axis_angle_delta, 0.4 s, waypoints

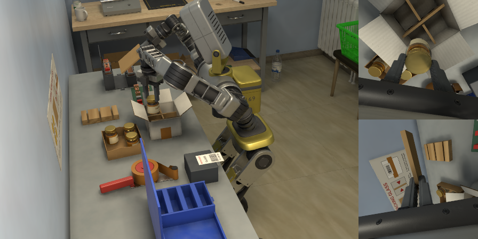R 351 -304 309, 82 1 -58, -58 -1 -82, 5. L 347 -21 206, 0 0 -100, -66 75 0, 47. Base. Camera 529 1639 1096, -15 -84 -52, -98 21 -6

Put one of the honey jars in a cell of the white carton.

right position: 0.0 0.0 0.0; gripper: 0.0
left position: -0.8 -0.4 -0.8; rotation: -0.86 0.51 0.01 0.2; gripper: 3.9
base: 0.0 0.0 0.0
